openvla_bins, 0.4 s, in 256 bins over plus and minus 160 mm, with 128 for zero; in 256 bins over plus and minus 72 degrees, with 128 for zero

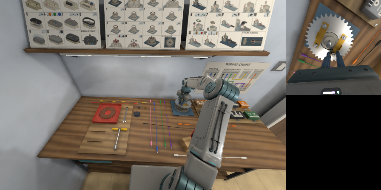R 342 75 916, 1 76 66, 53 56 -64, 18. Base. Head 2 41. Camera 761, 0 -75 -66

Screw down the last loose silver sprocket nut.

128 128 128 128 101 105 0 128 128 128 128 128
